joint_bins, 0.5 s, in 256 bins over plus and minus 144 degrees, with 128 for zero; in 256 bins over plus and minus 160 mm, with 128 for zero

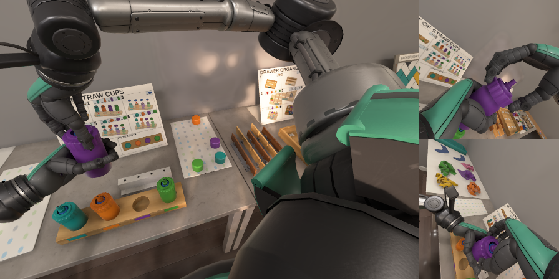R joints 114 47 -93 124 79 -72 65, 411 -45 394, 0 5 -100, 95 31 1, 52, tips 15 13 125, 21 78 125, 4 82 126, -13 76 122, -28 76 109. L joints 39 37 -51 106 119 -34 24, 400 -83 335, -49 -87 -6, -87 49 1, 13, tips 15 -26 123, 22 -60 124, 4 -49 122, -13 -54 120, -28 -69 108. Torso joints 389. Base. Head -44 42. Camera 66 -59 613, 52 -51 -68, -70 -72 1

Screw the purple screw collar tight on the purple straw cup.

127 129 129 128 128 129 125 164 128 122 128 128 134 128 128 134 128 128 135 128 128 134 128 128 128 128 127 128 127 128 0 128 128 128 128 128 128 128 128 128 128 128 128 128 128 128 128 128 128 128 128 128
